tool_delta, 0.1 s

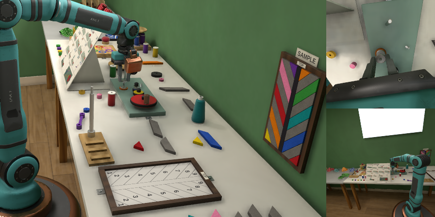R -120 621 1675, 0 100 0, 90 0 43, 28. Base. Camera 690, 3 41 91, 100 -8 0

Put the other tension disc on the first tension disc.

R500500520500500500472 B500500500
